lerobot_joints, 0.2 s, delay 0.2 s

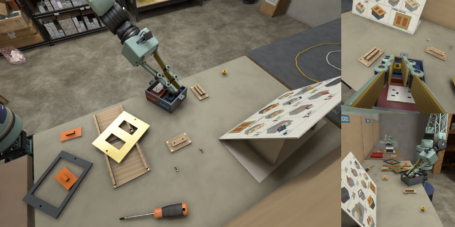R joints 10 50 104 -107 42 -30, 914 -383 83, 37 -72 -59, -89 -46 0, 19. Torso joints 140. Base. Camera 689 -809 570, 25 52 -82, 89 -45 -1
{"j1.pos": 10.5, "j2.pos": 50.5, "j3.pos": 104.2, "j4.pos": -107.2, "j5.pos": 42.0, "j6.pos": -30.0, "grip.pos": 11, "t1.pos": 140.4, "forward.pos": 0.0, "left.pos": 0.0, "turn_left.pos": 0.0}

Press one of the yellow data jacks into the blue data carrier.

{"j1.pos": 10.4, "j2.pos": 51.0, "j3.pos": 104.2, "j4.pos": -108.0, "j5.pos": 42.3, "j6.pos": -29.1, "grip.pos": 0, "t1.pos": 140.3, "forward.pos": 0.0, "left.pos": 0.1, "turn_left.pos": 0.0}
